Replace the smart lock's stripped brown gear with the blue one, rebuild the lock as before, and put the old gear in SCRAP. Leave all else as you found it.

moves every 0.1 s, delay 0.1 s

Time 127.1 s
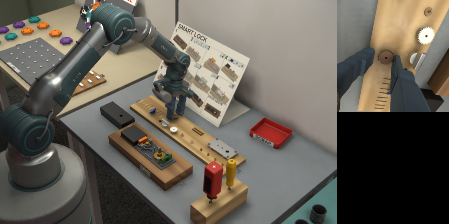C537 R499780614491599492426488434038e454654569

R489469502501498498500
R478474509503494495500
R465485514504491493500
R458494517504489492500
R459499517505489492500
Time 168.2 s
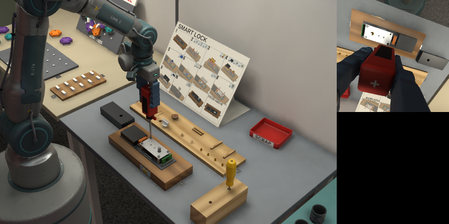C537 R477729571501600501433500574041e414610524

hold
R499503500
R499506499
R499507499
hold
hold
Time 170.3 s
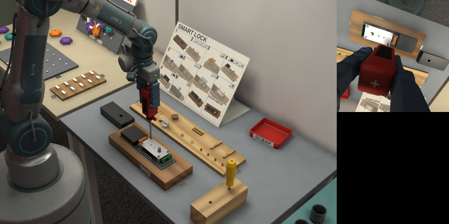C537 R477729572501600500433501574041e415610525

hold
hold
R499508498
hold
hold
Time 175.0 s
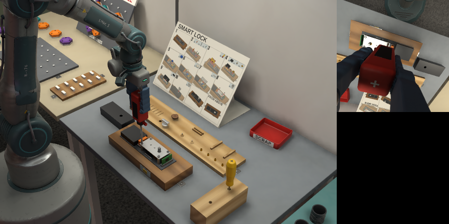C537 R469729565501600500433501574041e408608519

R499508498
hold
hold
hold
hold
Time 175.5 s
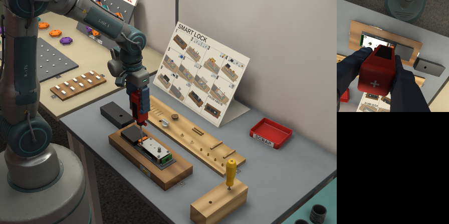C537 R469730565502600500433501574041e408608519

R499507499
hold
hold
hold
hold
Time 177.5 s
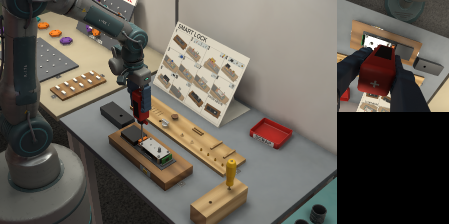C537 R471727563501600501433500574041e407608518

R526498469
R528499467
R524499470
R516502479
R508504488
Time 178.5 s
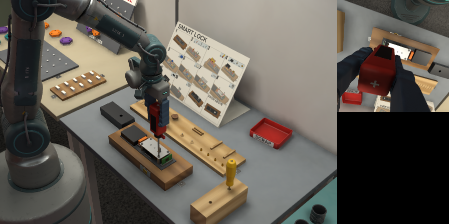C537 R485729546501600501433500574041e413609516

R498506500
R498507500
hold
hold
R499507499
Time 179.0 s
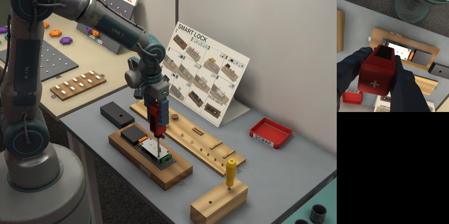C537 R485729547501600500433501574041e414609517

hold
hold
hold
R499507499
hold
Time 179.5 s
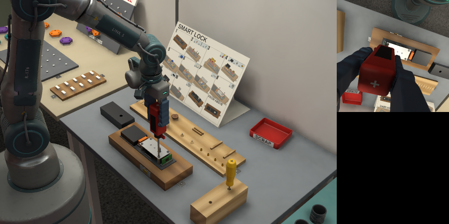C537 R485729547501600500433500574041e414609517

R499508499
hold
hold
hold
hold
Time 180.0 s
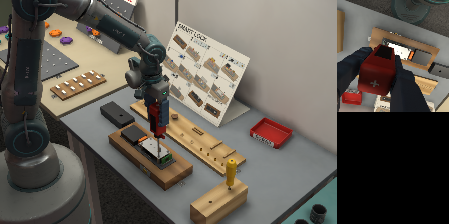C537 R485729547501600500433500574041e414609517

R498508499
hold
hold
hold
hold
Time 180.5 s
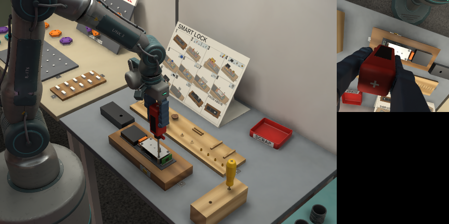C537 R485730547501600500433501574041e414609517

R499507499
hold
hold
hold
hold
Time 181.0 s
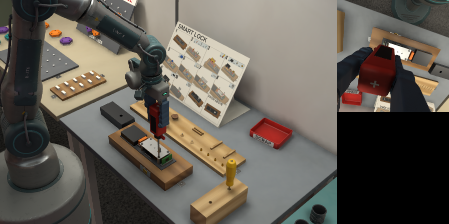C537 R485730547501600500433501574041e414609517

hold
hold
hold
hold
hold
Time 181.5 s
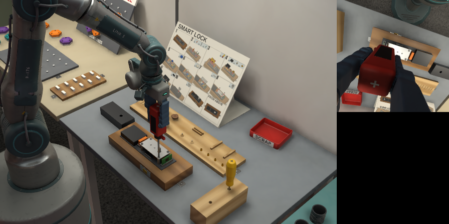C537 R485730547501600500433500574041e415609517

R498506499
hold
hold
hold
hold
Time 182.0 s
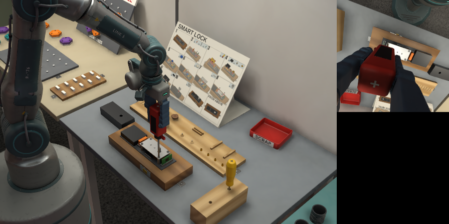C537 R485730546501600500431500573041e415609517

hold
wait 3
R499503499500501500500
R499500499500500500500
R499494499
R499486498
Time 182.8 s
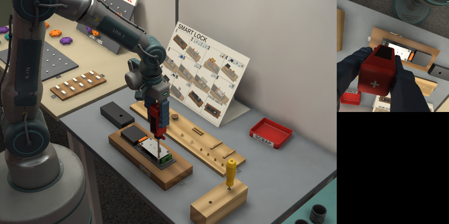C537 R485730547501600500431501573041e414609517

R500476496500502500500
R504472492500502499500
R515481481
R525490468500501500500
R532496460
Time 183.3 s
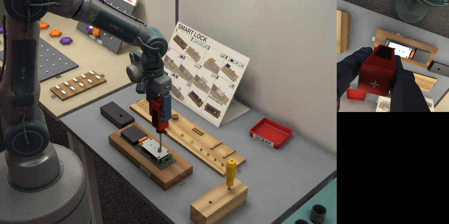C537 R488721542501600501433500574041e411608514

R534497457
R533497456
R533497456499501499500
R533498456
R534498456
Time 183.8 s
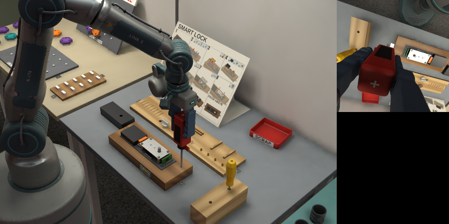C537 R506720520500600502434499575041e422611511

R534498457
R532500459
R526506466
R518512475
R509515487
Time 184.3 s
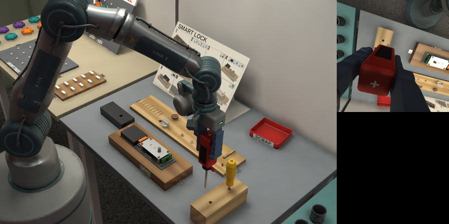C537 R524721499500600502434499575041e437617504

R502514496
R498509501
R498502501
hold
hold
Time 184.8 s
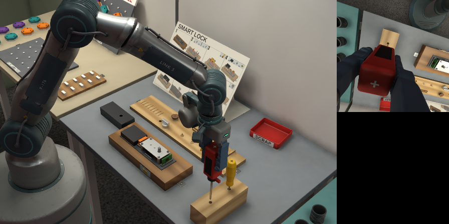C537 R526728495501600501434500575041e442619503

R499502500500501500500
R499507500499501499500
R498509500
R498508500
R498504500
hold
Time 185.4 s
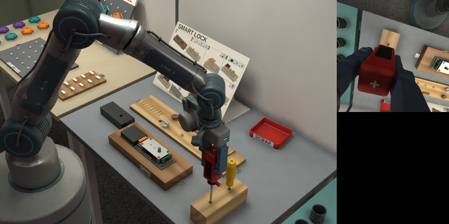C537 R526732495501600500435501576041e443620503

hold
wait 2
R499507500
R499516500
R498525500
R498527500
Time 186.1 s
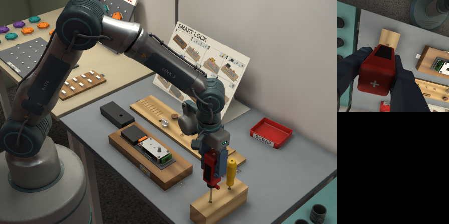C537 R526736496501600500435501576041e445621503

R498522499
R498512499
R498504500
hold
R498498500500500500500
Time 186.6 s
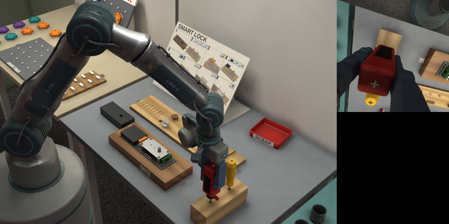C537 R526747495502600500435501576041e450624502

hold
R499498499500500500523
hold
hold
R498499500
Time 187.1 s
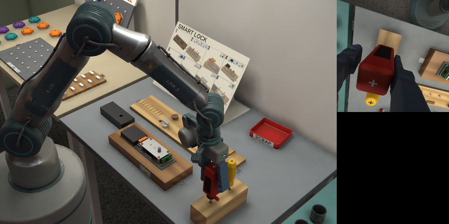C537 R526747495501600500435501576065e450624502

hold
hold
hold
R497492502
R496482503
R496467503
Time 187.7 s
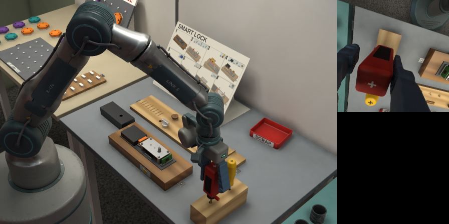C537 R526746496501600500435501576064e450624502

R497457501
R496457502500499500500
R494466507500497500516
R484480520500493500500
R475491533500488500500
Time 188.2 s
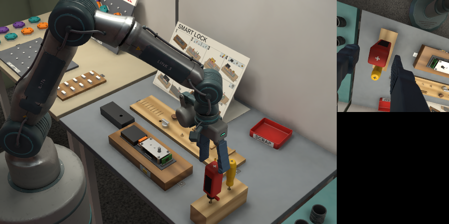C537 R524727498502600500433501574066e440618504

R468499541500484501500
R466504543500483501500
R466507543501483501500
R466508543501483500500
R465509543501483500500
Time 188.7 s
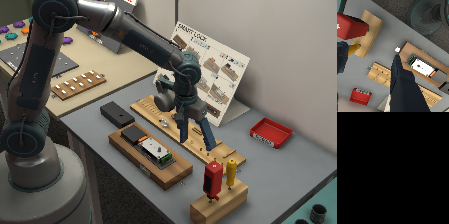C537 R509727518501600500416501554080e428613511

R465509544500483500500
R466509544500483501500
R466510544501483501500
R466511543501484501500
R466512543501484501500
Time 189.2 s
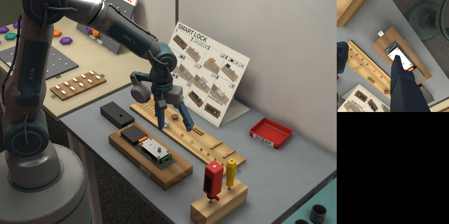C537 R492733542501600499403501525080e420610517

R467513543501483500500
R467514543501483500500
R467514543501484501500
R468515543501484501500
R468517543501483501500
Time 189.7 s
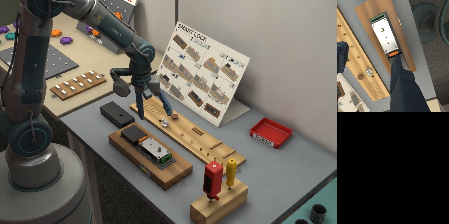C537 R475740565501600499400501495080e417611525

R467518542501483501500
R467518542501484501500
R468518542501484501500
R469519542501484500500
R469519542501484500500
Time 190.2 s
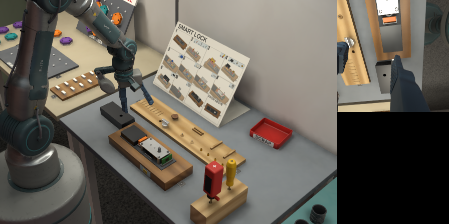C537 R458750587501600499406500466080e418614539

R469520542501484501500
R470522540501485501500
R474526534501486501500
R479528528501488501500
R486526518501492501500
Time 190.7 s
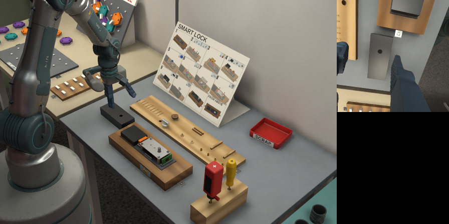C537 R442762609501600499419500441080e416622557

R493520510501496500500
R497510503501498500500
hold
R500499499
hold
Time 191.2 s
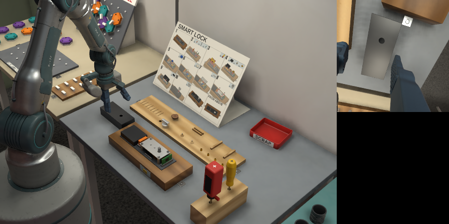C537 R438771614501600499425500434080e417627565

hold
hold
R501499498
R502499498
hold
hold
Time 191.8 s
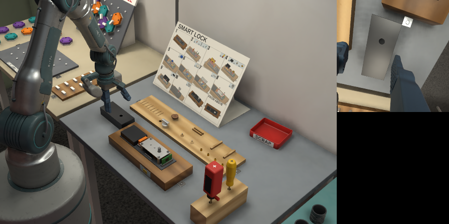C537 R439771614500600499425500434080e417627565

hold
R499506499501500500500
R498514499
R498521499
R499523499500500501500
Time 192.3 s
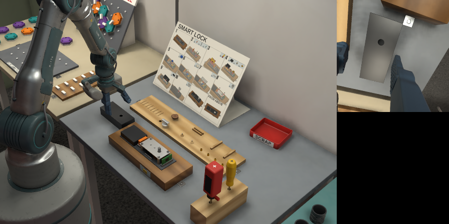C537 R438775614500600500425500434080e418629567

R501517500
R502508501
R501502500
hold
hold
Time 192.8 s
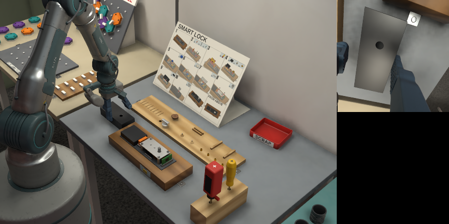C537 R439782615500600500425500434080e420634572

R500499499500500500460
R500499499500500500460
R500499499500500500460
hold
R500498499501500500460
R500498499501500500490
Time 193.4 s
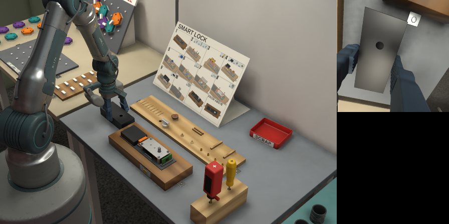C537 R439782615500600500425500434063e420634572

R500499499500500500490
R500499499500500500490
hold
hold
hold
hold
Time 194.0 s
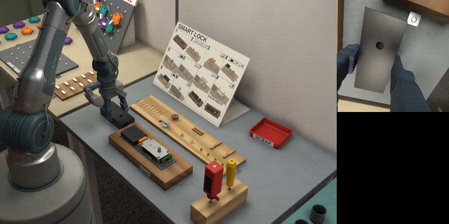C537 R439782615499600500425500434063e420634572

R500490499
R500480499
R501465497
R503454494
R509451484
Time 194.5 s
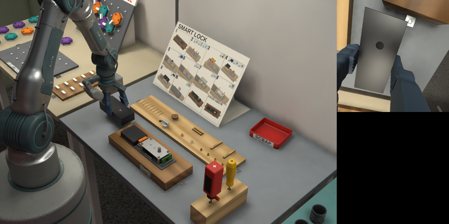C537 R439771614500600501425500434063e418629567

R516458472
R523472462
R528485456
R530494452
R530498451499500499500
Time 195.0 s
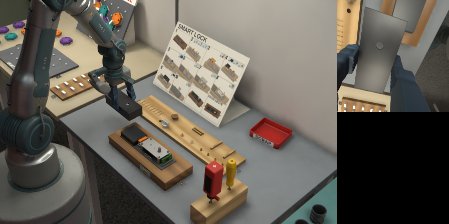C537 R450756597499600501425500434063e417618548

R529499451
R529499451
R529499451
R529500451
R529500452
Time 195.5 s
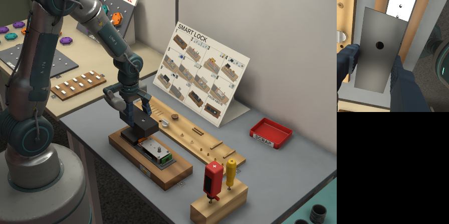C537 R466756571499600501425500434063e423615535

R529500454499499499500
R524503460
R518508470
R510517483
R503523494
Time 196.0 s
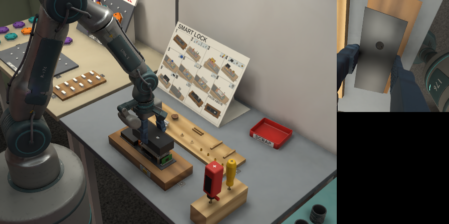C537 R478758551500600501425500434063e429615527

R499523499
R499518500
R498510500
hold
hold
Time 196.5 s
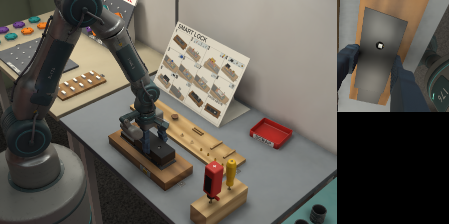C537 R479768551500600500425500433063e438620530

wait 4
R498499500
hold
hold
hold
R499501500
R498503500500500499500
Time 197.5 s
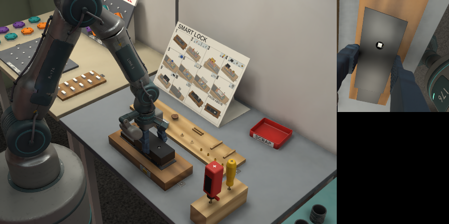C537 R479768551500600500425500433063e438620530

R498504500
R498503500
hold
R499500500
hold
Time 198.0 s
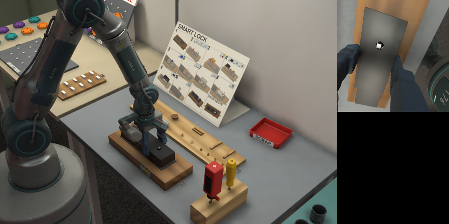C537 R478770551501600500425501434063e439621531

hold
R499500500
R499502500
R499504500
R498506500
R498507500
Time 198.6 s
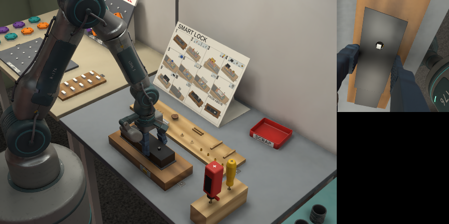C537 R479771551500600500425501433063e440621532

R498508500
R498508500
hold
hold
R498502500
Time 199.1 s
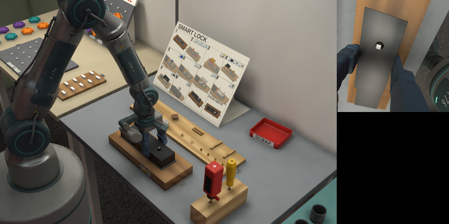C537 R479771551501600501425501434063e440621532

R498498500
R498497500
hold
hold
R498498500
hold
R498498500500500500500
hold
R499499500
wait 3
R499499500500500500513
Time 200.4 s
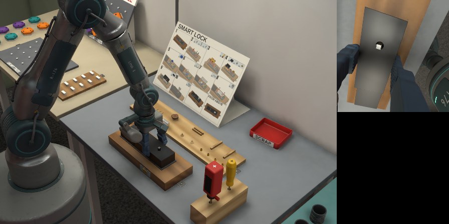C537 R479771551501600500425501434063e440621532

hold
hold
hold
hold
hold
R497490499
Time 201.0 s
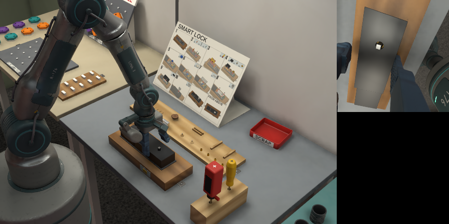C537 R479771551501600500425501434076e440621532

R496480499
R497470502500503500500
R500466507500507500480
R503475519500515500500
R505488529500523501500
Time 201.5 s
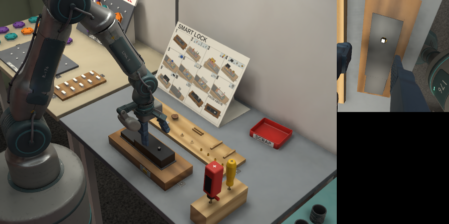C537 R479758553501600501421502439070e431616528

R507499535500527501500
R508502535500528500500
R507503534500528500500
R507503535501528500500
R506503535501528500500
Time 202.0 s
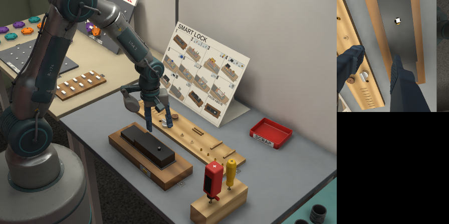C537 R483759571500600499401500485056e433619536

R506503535501528499500
R507503535501528499500
R507504535501528500500
R507505535501528500500
R507506534500528500500
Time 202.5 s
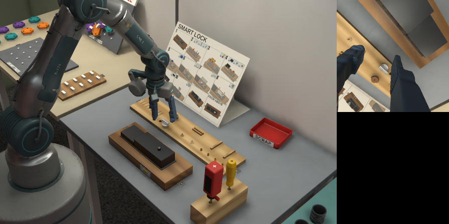C537 R487761590500600500407500536056e438625547

R507508535500528500500
R507511533501526500500
R505513526501520499500
R503513516501513499500
R500507508501506500500
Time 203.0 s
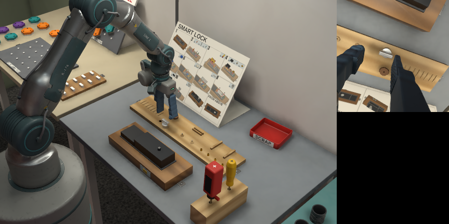C537 R490767607500600499431501573056e442635558

R499501502501502500500
hold
hold
R500499499
hold
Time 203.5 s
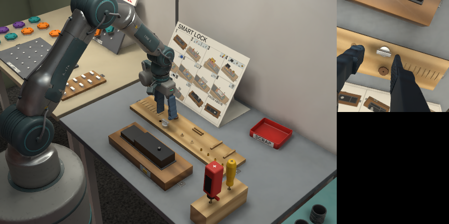C537 R491768608500600500434500575056e443636559

R500499499
R500499499
hold
hold
hold
R499507499
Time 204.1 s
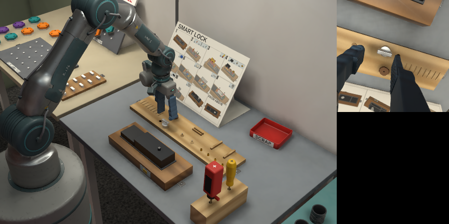C537 R491769608500600500434500575056e444637559

R499516499
R499523500
R499523500
R499517498
R500509497
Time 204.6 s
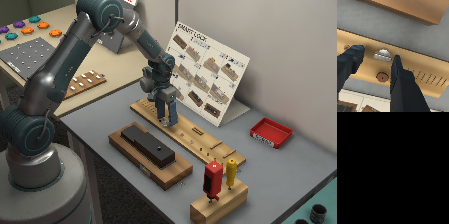C537 R491777608500600500434500575056e447641563

hold
hold
hold
R499499499500500500460
R499499499500500500460
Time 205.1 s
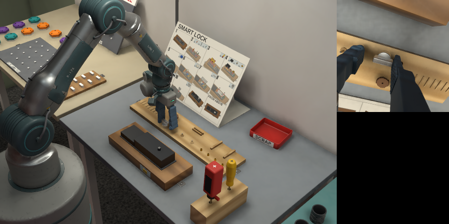C537 R491780607500600500434500575056e448643563

R500499499500500500460
R499498500500500500460
R499499500
hold
hold
hold
